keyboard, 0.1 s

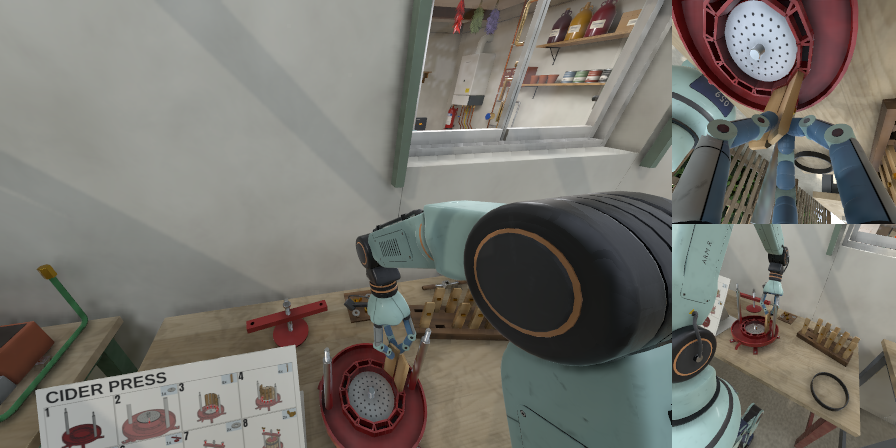R 138 531 330, 20 93 -31, 75 6 65, 7, tips 0 -15 147, 5 7 144, -7 7 144. Base. Camera 693, 0 50 86, 100 0 0

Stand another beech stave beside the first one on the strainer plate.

> z6 thumb 0 -3 0 index 2 1 0 middle -2 1 0
